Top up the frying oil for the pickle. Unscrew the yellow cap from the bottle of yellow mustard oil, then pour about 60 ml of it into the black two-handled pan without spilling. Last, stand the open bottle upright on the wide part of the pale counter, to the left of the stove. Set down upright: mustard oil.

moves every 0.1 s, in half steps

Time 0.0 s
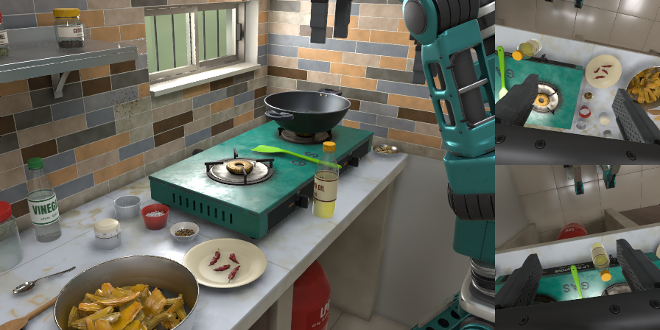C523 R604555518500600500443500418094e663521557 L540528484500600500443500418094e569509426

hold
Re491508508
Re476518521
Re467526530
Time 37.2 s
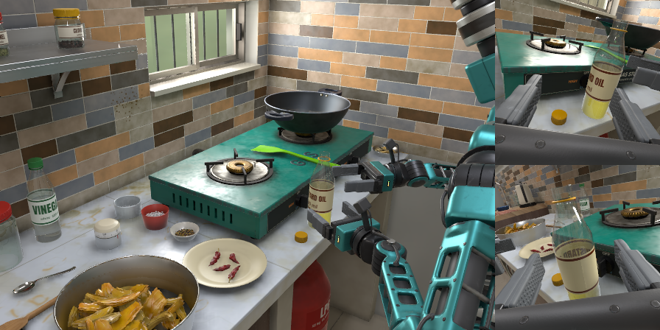C523 R563623525402500483483500598089e683636555 L547626486459500591591500541086e564622362

R589488549 L511504526
R585484555 L520506541
R577480558 L526506554
R568480558 L527508558
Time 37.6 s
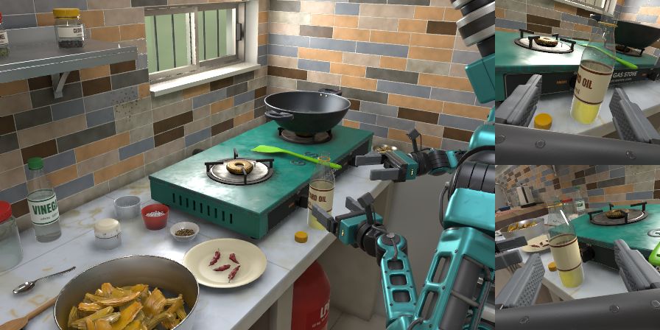C523 R581619536402501482482500598089e706618557 L551627496459500591591500541086e564632371

R555482550 L525508552
R536486537 L519506538
R519492524 L510502522500500500500
R507496512 L504502509
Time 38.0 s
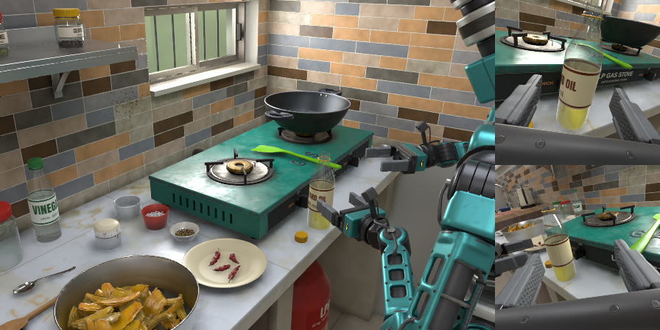C523 R588616543402500482482500598089e715607555 L555628504459500591591500541086e565640381

hold
R499500503
hold
L499500503
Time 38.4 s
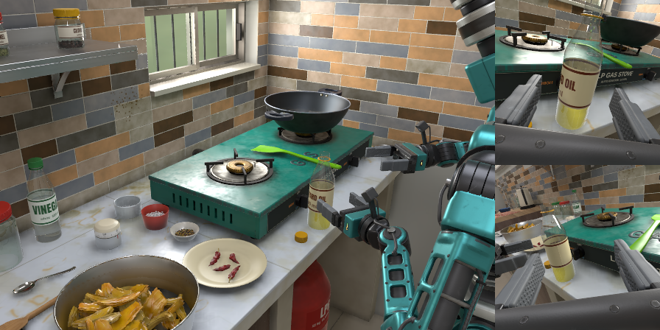C523 R588616544401500483483500599089e715607555 L555629504459500591591500541086e565640382

L497502512
L491506526
L483508542
L478508555
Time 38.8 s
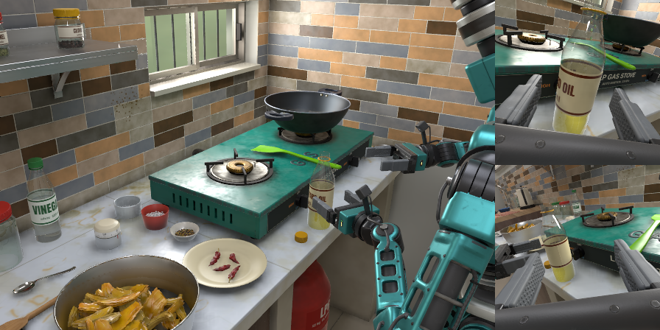C523 R588616544401500483483500599089e715607555 L552630511459500591591500541086e564642387

L476506560
L476506560
L477504553
R500500500500498500500 L483502540
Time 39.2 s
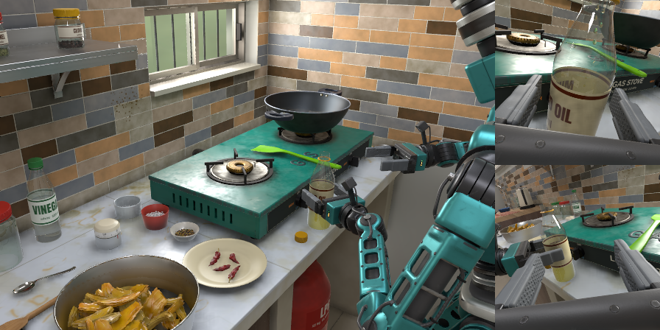C523 R588616544402500483483500598089e715607555 L547631523459500591591500541086e560645400

L489500524
L493500514
hold
hold
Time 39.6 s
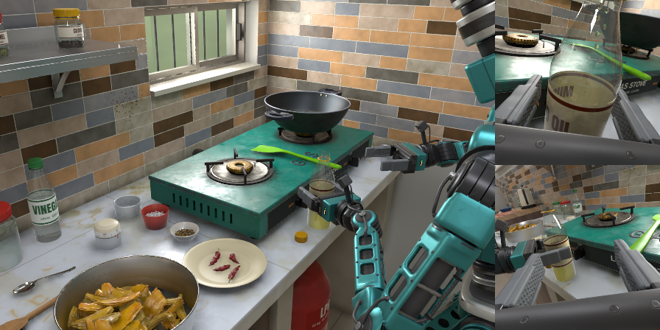C523 R588616544402500482482500598089e715606555 L546631526459500591591500541086e559645404

L500500500500500500497
hold
hold
L500498500500500500497
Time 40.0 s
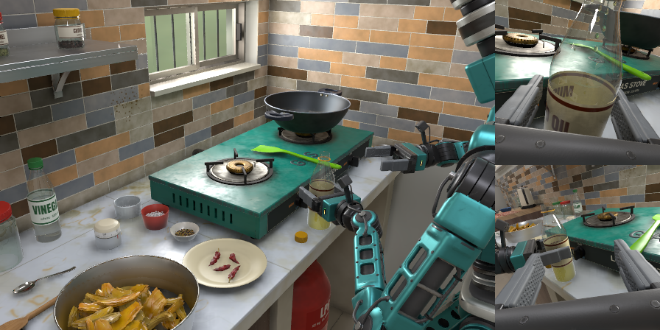C523 R588616544402500482482500598089e715606555 L546631526459500591591500541082e559645404

L500498500500500500497
L500500500500500500497
L500500500500500500497
L500500500500500500497
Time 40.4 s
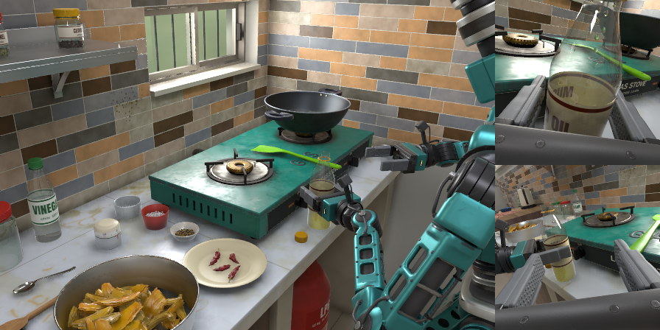C523 R588616544402500482482500598089e715606555 L546631526459500591591500541076e559645404

L500500500500500500497
L500500500500500500497
L500500500500500500497
L500500500500500500497
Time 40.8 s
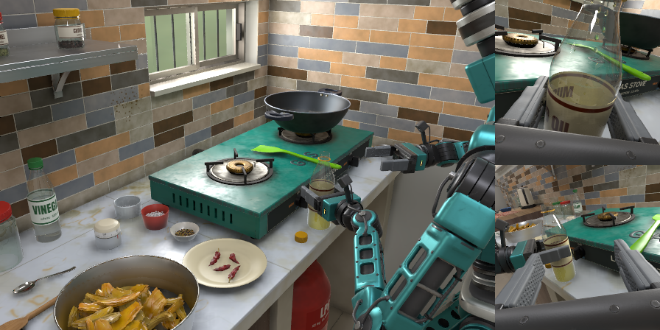C523 R588616544402500482482500598089e715606555 L546631526459500591591500541070e559645404

L500500500500500500497
L500500500500500500497
L500500500500500500497
hold
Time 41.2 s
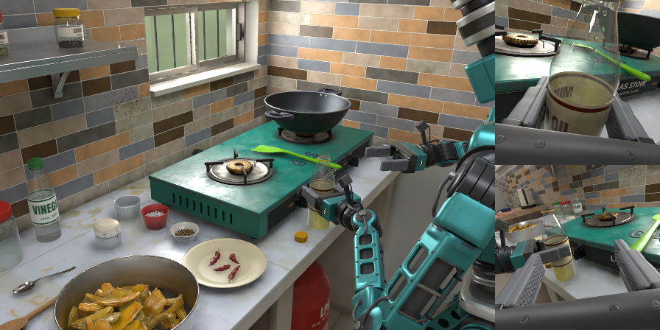C523 R588616544402500482482500598089e715606555 L546631526459500591591500541066e559645404

L500500500500500500497
hold
L500500500500500500497
L500496500
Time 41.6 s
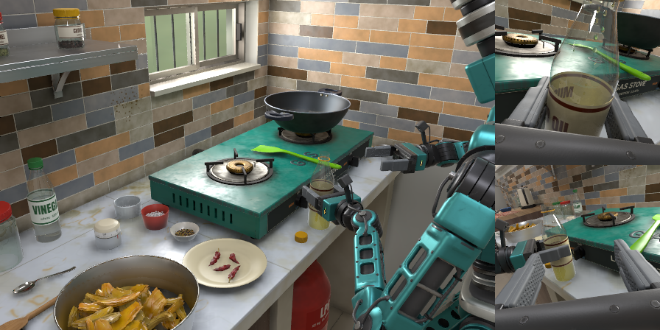C523 R588616544402500482482500598089e715606555 L546631526459500591591500541065e559645404

L500490500500500500497
L500470500
L499452498
L497430497500496500500
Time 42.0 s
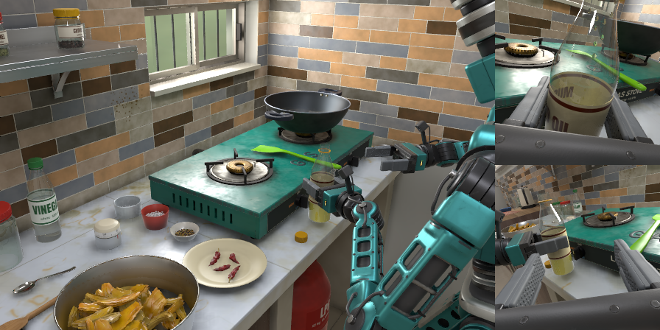C523 R588616544402500482482500598089e715606555 L546623526459500591591500541064e556643406

L492414497500494500500
L477408492500488500500
L460410483500480500500
L441422473500474500500e478484534
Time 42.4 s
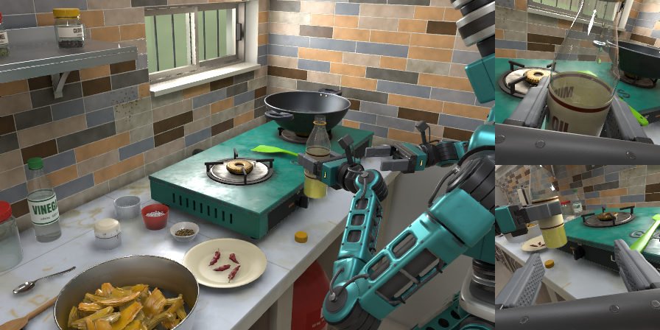C523 R588616544402500482482500598089e715606555 L539604523448501586586500552064e547638413

L423438468503468501500e485488526
L409460461503464501500
L401476458500464500500
L398488455500464500500
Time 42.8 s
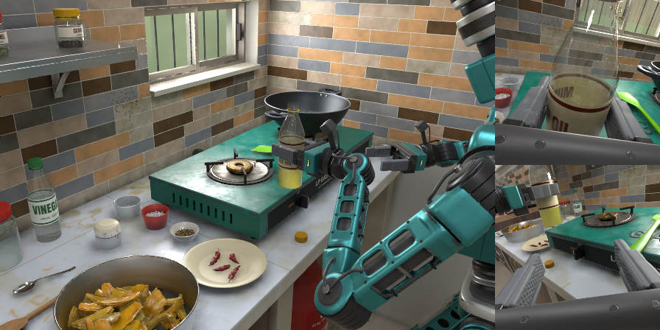C523 R588616544402500482482500598089e715606555 L522596516430500572572500570064e543635416

L397496453500464500500
L397498453500468500500
L397498453500470500500
L397500453500474500500
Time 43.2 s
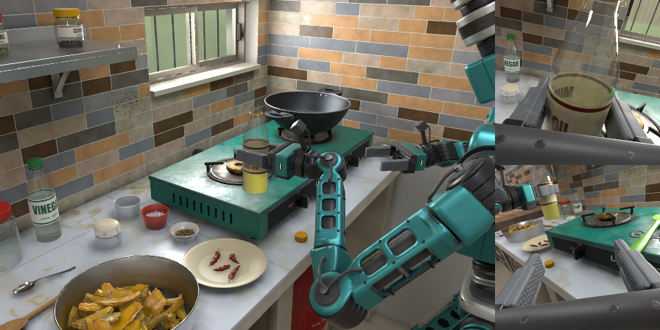C523 R588616544402500482482500598089e715606555 L496596505413501550550500587064e541632413

L400500454500476500500
L400500456501480502500e490488487
L401500458501484502500e489486485
L403506457500490500497e489482479
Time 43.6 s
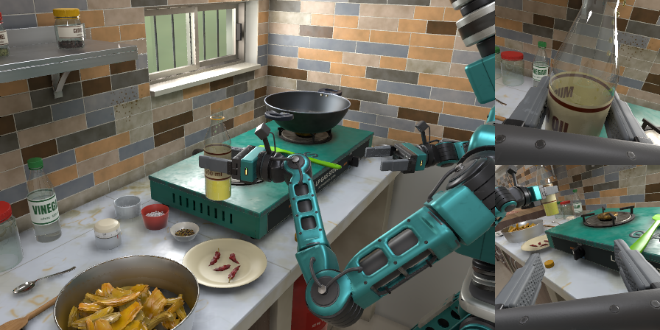C523 R588616544402500482482500598089e715606555 L473596495407500537537500593064e538629410

L406514460500494500500
L414534463
L424554470
L436572473
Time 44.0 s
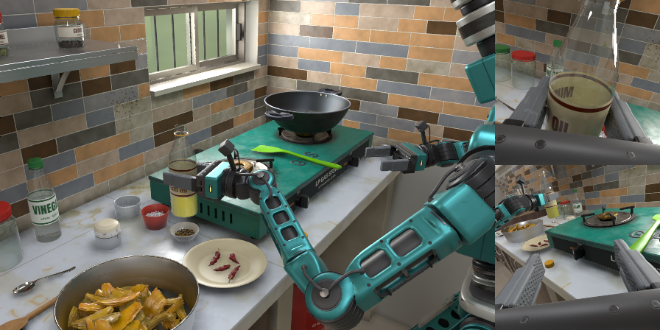C523 R588616544402500482482500598089e715606555 L454605488407500535535500593064e537626405

L445586478
L453588481
L458584483
L466568486
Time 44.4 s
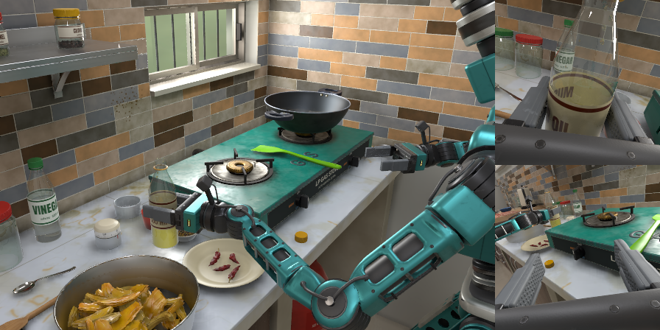C523 R588616544402500482482500598089e715606555 L444624483407500536536500593064e540630406

L474552490
L482534495
L492520497
L499512498
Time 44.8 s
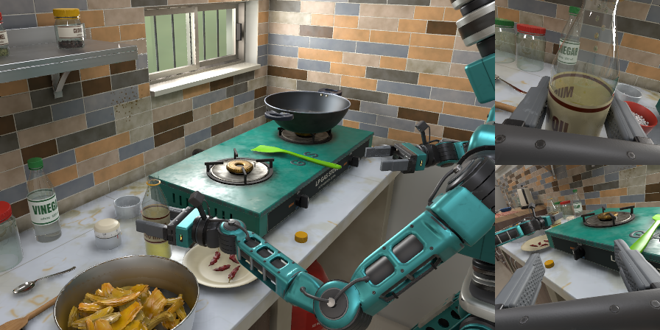C523 R588616544402500482482500598089e715606555 L440630482407500536536500593064e542632408

L500508500
hold
hold
L500502500500500500524
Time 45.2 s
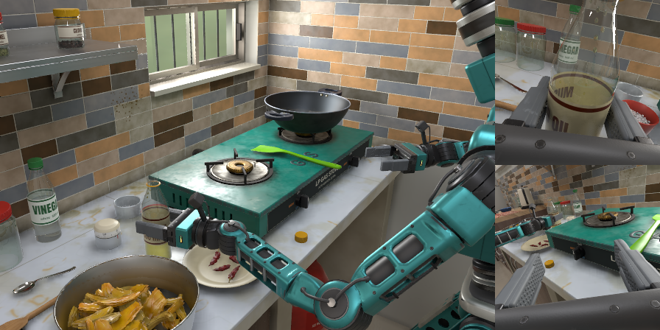C523 R588616544402500482482500598089e715606555 L440631482407500536536500593064e542632409

hold
hold
hold
hold
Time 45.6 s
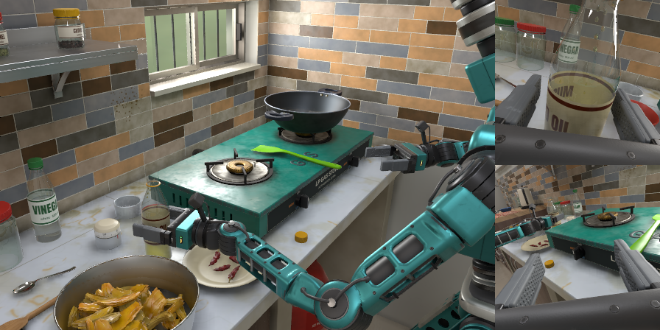C523 R588616544402500482482500598089e715606555 L440631482407500536536500593088e542632409

hold
hold
hold
hold
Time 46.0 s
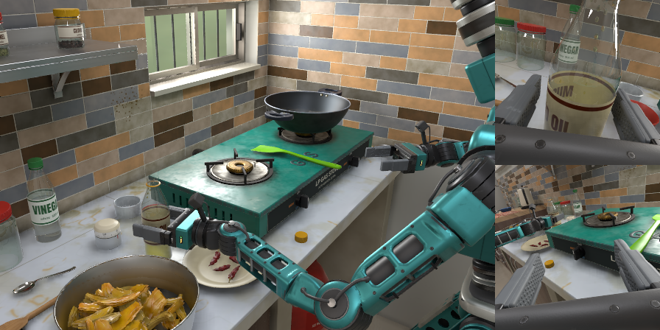C523 R588616544402500482482500598089e715606555 L440631482407500536536500593088e542632409

L502500499
L506500498
L519500494
L534498488
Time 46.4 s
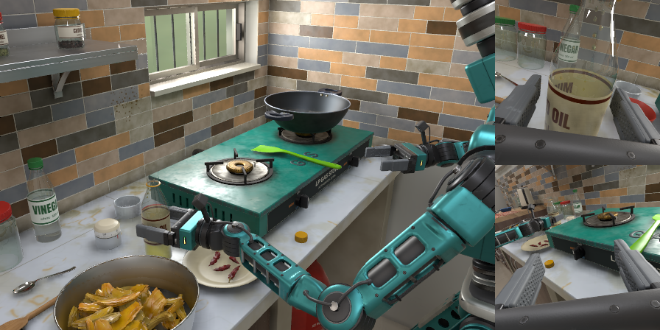C523 R588616544402500482482500598089e715606555 L443631481407500536536500593088e543633407

L554494479
L575490472
L589484468e537510434
L596478465e539506433
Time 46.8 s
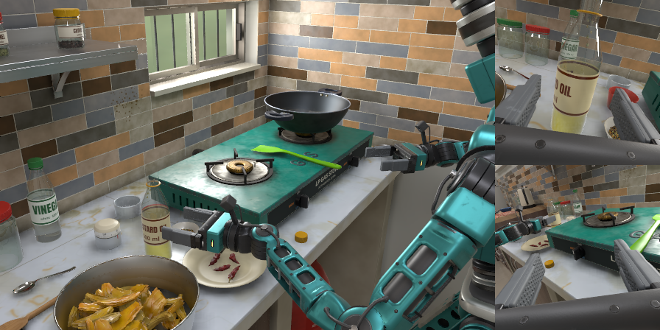C523 R588616544402500482482500598089e715606555 L460629475407500536536500593088e549635394

L592470465e534498437
L582464469
L560470478
L538478486
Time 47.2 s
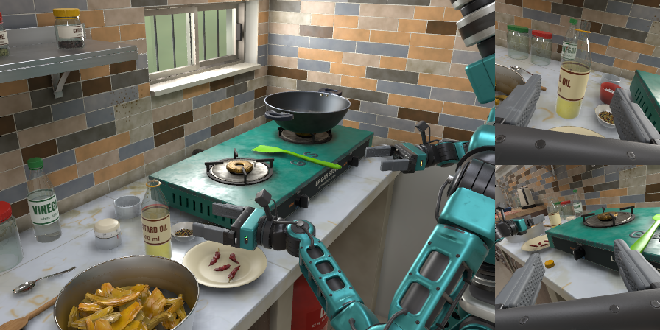C523 R588616544402500482482500598089e715606555 L476622469407500536536500593088e555634382

L518488492
hold
hold
hold
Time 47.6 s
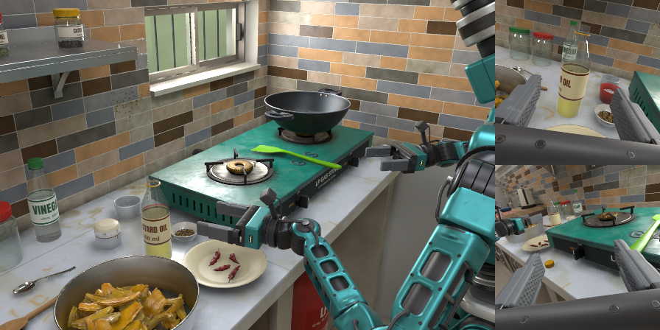C523 R588616544402500482482500598089e715606555 L478621468407500536536500593088e555633380

hold
hold
hold
hold
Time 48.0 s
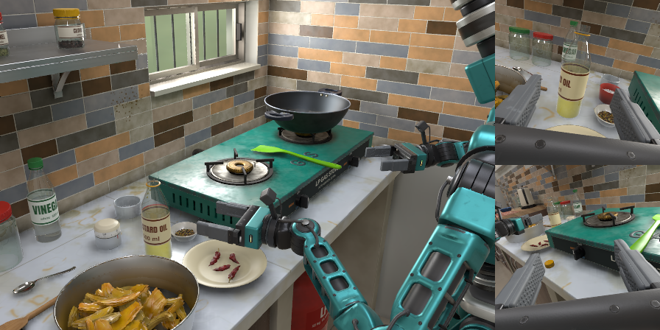C523 R588616544402500482482500598089e715606555 L478621468407500536536500593088e555633380

hold
hold
hold
hold
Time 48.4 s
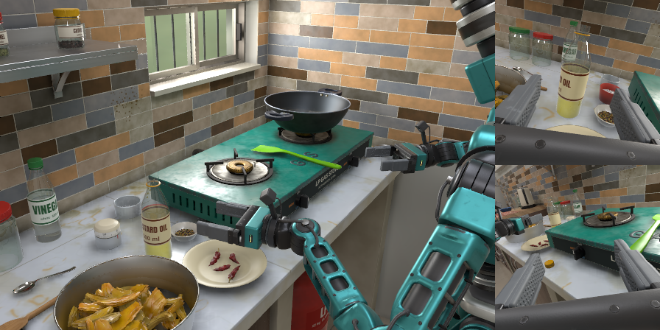C523 R588616544402500482482500598089e715606555 L478621468407500536536500593088e555633380

hold
hold
hold
hold
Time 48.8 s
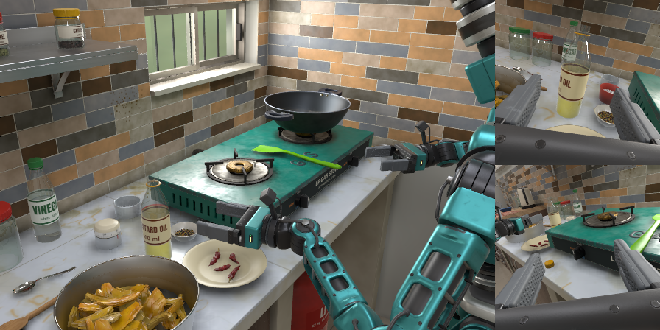C523 R588616544402500482482500598089e715606555 L478621468407500536536500593088e555633380

done
